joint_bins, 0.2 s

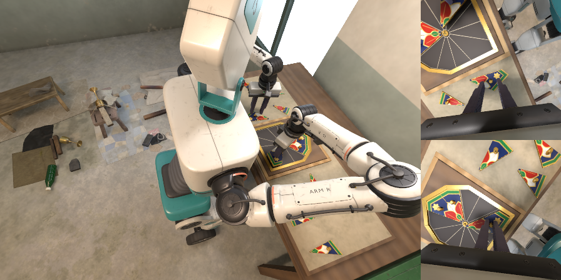R joints 120 19 -115 117 -69 66 -28, 346 -49 69, 0 -1 -100, -91 -42 0, 12. L joints 91 52 -85 127 94 -94 -32, 354 191 70, 0 0 -100, -96 29 0, 36. Torso joints 277. Base. Camera -64 -324 795, 18 49 -85, 96 -29 3

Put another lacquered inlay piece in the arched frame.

125 128 126 129 125 125 130 0 126 129 127 129 125 130 128 72 128 128 128 128
